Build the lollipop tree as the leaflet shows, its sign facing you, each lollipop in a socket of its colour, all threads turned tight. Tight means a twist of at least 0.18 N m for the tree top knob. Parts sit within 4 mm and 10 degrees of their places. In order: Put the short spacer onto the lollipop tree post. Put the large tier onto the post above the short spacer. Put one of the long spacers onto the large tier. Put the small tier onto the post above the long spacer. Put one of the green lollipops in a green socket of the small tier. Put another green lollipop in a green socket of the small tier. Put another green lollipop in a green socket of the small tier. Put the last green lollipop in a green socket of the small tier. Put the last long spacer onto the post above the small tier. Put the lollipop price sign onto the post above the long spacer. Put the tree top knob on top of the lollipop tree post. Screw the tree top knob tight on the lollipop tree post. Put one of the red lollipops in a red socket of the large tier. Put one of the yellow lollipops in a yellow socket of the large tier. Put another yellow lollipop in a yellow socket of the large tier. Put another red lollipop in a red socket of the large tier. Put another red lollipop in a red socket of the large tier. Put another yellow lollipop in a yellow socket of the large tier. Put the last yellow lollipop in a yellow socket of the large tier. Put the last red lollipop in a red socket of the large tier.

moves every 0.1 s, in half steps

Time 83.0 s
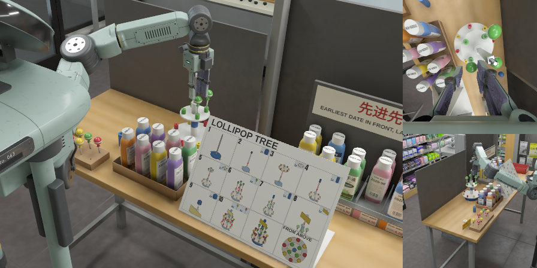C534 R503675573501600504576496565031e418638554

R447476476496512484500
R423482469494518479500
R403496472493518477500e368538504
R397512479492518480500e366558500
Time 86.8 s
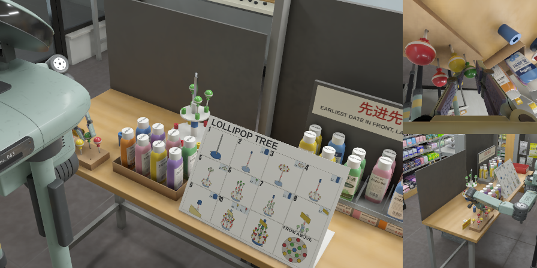C534 R412716568542581458590467527024e334676521

hold
hold
R500478500
R500456500
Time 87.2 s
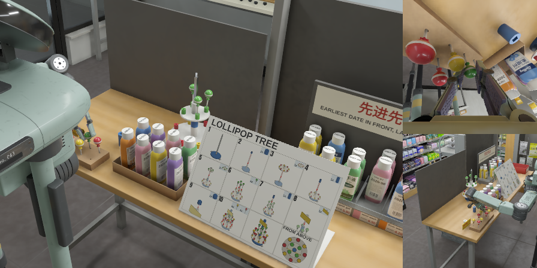C534 R412715568542581458590467527024e334675521

R503446501
R510444503
R529442508501498497500
R550434512
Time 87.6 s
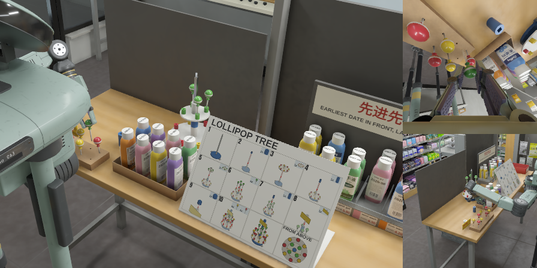C534 R415702569543581459590467528023e335668523

R567432516501496497500
R575430519503496497500
R581430519504496499500
R583434518503496501500
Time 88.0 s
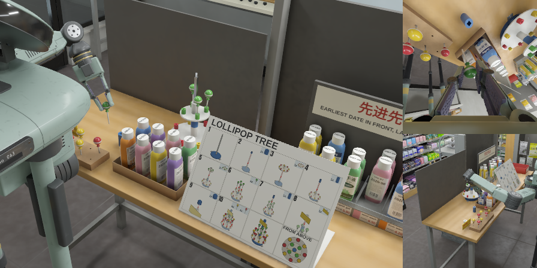C534 R431687573544581461589465529023e344659532

R585440519
R591446522501498502500
R594450520501496502500
R596454517
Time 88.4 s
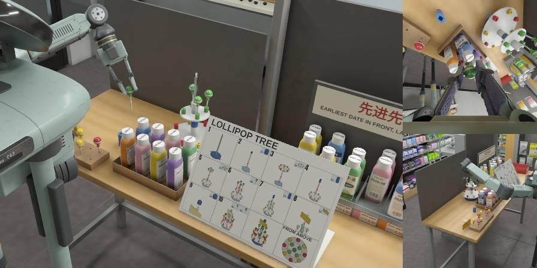C534 R451674578543582463589467531023e360650543

R600466518500496500500
R602480517
R603494515499496498500
R604506512
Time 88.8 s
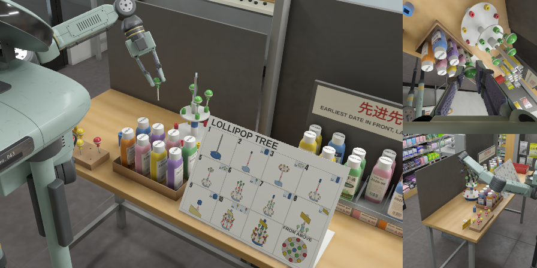C534 R473669581544582463589468533023e378645551

R596516509502496499500
R582524506
R552528505
R525528503
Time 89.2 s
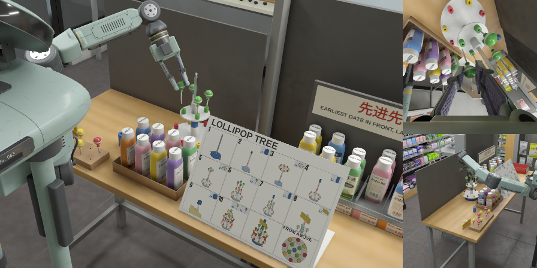C534 R491673582544582464588468534024e391646556

R508516503
R502506499
hold
hold
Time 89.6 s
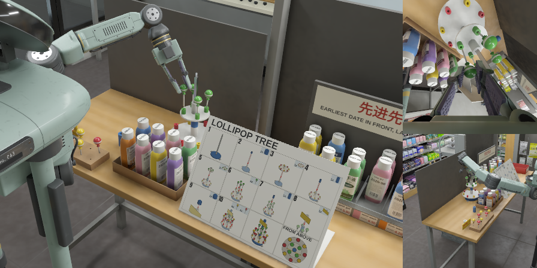C534 R492675582545582464588467534023e391647556

R497508503497500499500
R495516504493500499500
R497520503
R501520502497500499500
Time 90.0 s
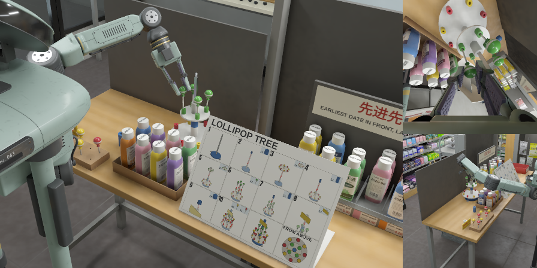C534 R491678583545580461588467535023e391649557

R500522500
R500520500
hold
R500502500
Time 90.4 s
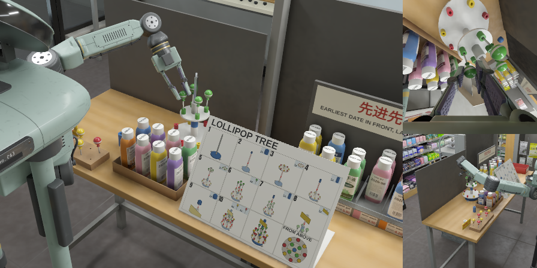C534 R491682583546580461588467535023e390652558

hold
hold
R500500500500500500510
R500500500500500500507
hold
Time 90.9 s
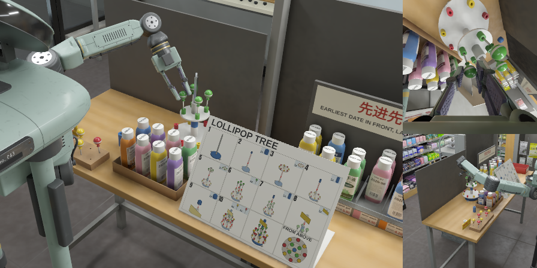C534 R491682583546580461588467535030e390652558

hold
hold
hold
R493478505
R487456510503502501507
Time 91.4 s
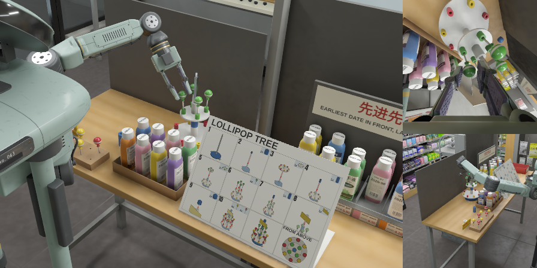C534 R491680584546580461588467535031e390651557

R477450512510514504500
R466458512520528507500
R460472512527538508500
R454488510532542509500
